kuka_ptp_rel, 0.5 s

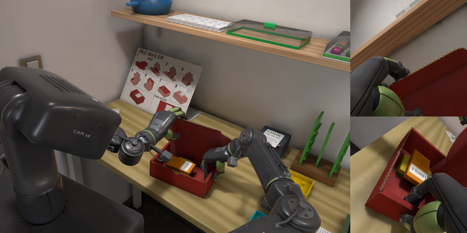R joints 82 30 -81 67 111 -68 -56, 566 -104 49, 2 0 -100, 7 100 1, 3, tips 15 38 124, 23 55 126, 7 56 124, -10 42 56, -22 42 51. L joints 103 27 -115 119 -6 -84 118, 568 32 208, 83 -16 -53, -54 -1 -84, 47, tips 15 -18 124, 24 -80 125, 7 -80 126, -10 -40 65, -21 -39 60. Torso joints 416. Base. Camera -166 -315 715, 77 39 -50, 48 -88 6

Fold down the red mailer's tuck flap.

R: PTP_REL {A1 -0.06, A2 0.00, A3 -0.01, A4 -0.01, A5 -0.01, A6 0.05, A7 -0.04}
R: GRIP(0.0)
L: PTP_REL {A1 -3.53, A2 -1.27, A3 -2.11, A4 -2.60, A5 -3.29, A6 -0.33, A7 2.51}
L: GRIP(36.8)
L: SET_index({index_x 0.2, index_y 1.8, index_z -0.8})
L: SET_middle({middle_x -0.8, middle_y 2.8, middle_z -0.9})
L: SET_ring({ring_x -1.0, ring_y -0.5, ring_z 0.7})
